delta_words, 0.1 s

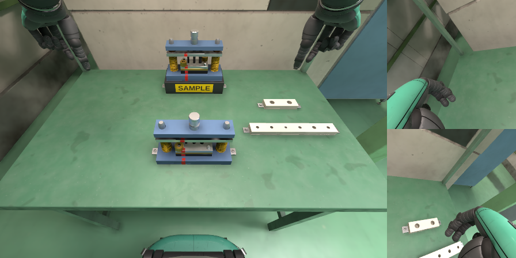R 264 202 375, -1 100 0, 72 0 70, 36, tips 15 22 124, 24 72 125, 7 73 125, -10 40 66, -22 39 59. L -284 205 385, -1 100 -1, 71 0 -71, 62, tips 15 -8 124, 23 -85 125, 6 -86 126, -10 -40 66, -21 -39 60. Base. Head 0 44. Camera 465, 0 78 62, 100 0 0

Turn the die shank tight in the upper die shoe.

R right 23 up 4 away 9 tipaway 0 open 1t500499500i500500500m500500500r500500500l501500499 L left 1 open 1t500501501i500500500m500500500r500500500l500500500 B500500500
